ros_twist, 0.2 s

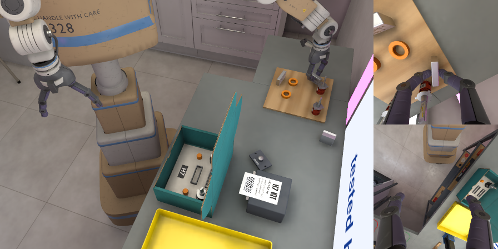R 343 -51 338, 0 0 -100, 0 100 0, 126, tips 0 -74 146, 0 74 147. L 125 801 40, 4 11 -99, -47 88 7, 12, tips 0 13 146, 0 -16 147. Base. Camera 950 209 985, -60 4 -80, 17 98 -7

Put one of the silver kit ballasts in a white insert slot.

right_twist: {linear: {x: 0.000, y: 0.000, z: 0.000}, angular: {x: 0.00, y: 0.00, z: 0.00}}
right_gripper: {position: 0.126}
right_thumb: {thumb_x: 0.000, thumb_y: 0.000, thumb_z: 0.000}
right_index: {index_x: 0.000, index_y: 0.000, index_z: 0.000}
left_twist: {linear: {x: 0.000, y: 0.000, z: 0.000}, angular: {x: 0.00, y: 0.00, z: 0.00}}
left_gripper: {position: 0.000}
left_thumb: {thumb_x: 0.000, thumb_y: -0.003, thumb_z: -0.004}
left_index: {index_x: 0.000, index_y: 0.006, index_z: 0.000}
cmd_vel: {linear: {x: 0.000, y: 0.000}, angular: {z: 0.00}}
